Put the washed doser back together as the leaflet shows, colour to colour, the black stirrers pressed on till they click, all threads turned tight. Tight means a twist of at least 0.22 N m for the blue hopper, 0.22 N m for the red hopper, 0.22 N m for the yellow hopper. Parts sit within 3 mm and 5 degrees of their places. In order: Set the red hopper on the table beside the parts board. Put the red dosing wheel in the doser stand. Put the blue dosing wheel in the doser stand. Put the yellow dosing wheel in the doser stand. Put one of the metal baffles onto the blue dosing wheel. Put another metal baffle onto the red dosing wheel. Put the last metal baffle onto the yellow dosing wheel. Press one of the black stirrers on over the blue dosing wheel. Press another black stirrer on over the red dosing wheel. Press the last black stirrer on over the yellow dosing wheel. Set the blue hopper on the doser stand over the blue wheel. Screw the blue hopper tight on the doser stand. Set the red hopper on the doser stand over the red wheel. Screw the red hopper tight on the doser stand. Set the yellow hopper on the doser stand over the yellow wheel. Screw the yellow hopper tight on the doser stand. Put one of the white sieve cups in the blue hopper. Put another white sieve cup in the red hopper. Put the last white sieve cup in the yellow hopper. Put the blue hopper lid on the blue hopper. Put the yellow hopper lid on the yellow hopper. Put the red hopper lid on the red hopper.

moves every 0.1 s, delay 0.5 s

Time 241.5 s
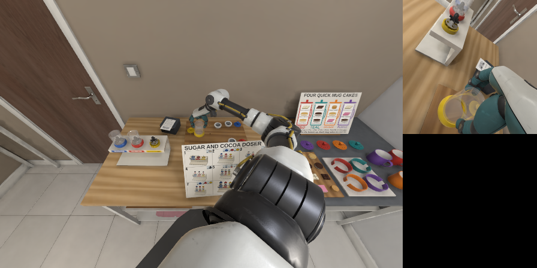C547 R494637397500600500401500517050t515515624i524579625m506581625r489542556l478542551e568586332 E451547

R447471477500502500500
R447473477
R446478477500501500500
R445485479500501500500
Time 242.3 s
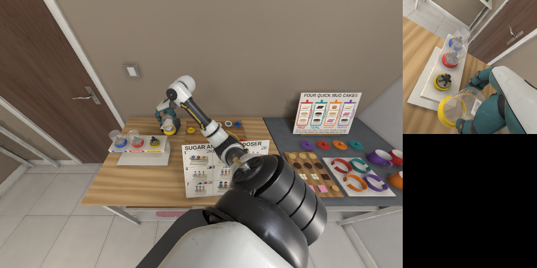C547 R454614380500600500402500520050t515515624i524580625m506581625r490543556l478542551e528608330 E451547

R492514501
R497507499
hold
hold
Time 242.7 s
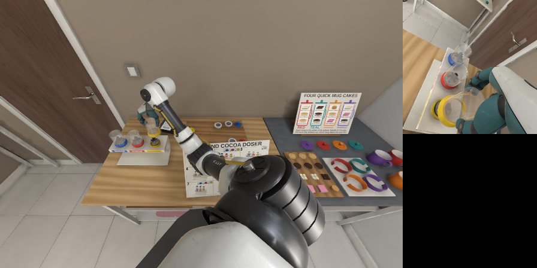C547 R436615375500600500402500521050t515515624i524580625m506581625r490543556l478542551e502611322 E451547

hold
R501499498
R501501498
R501504498
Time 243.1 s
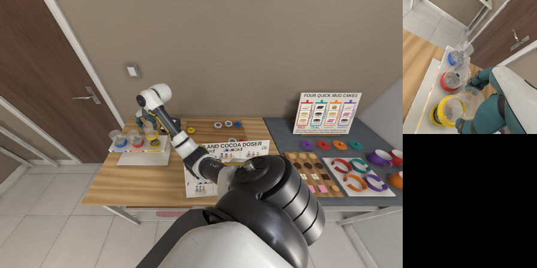C547 R432620375500600500403500522050t515515624i524580625m506581625r490543556l478542551e498612319 E451547

R500506498
R500510498
R500513498
R500516498
R500517499
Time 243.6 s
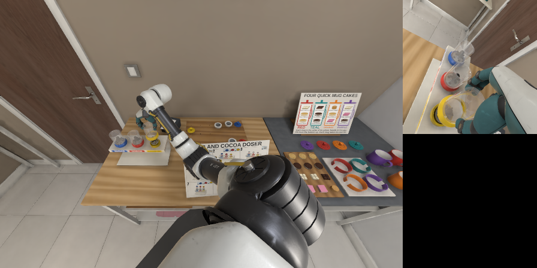C547 R433621375500600500403500522050t515515624i524580625m506581625r490543556l478542551e499612318 E451547

R500517498
R500514498
R500509498t500518497
R500506499
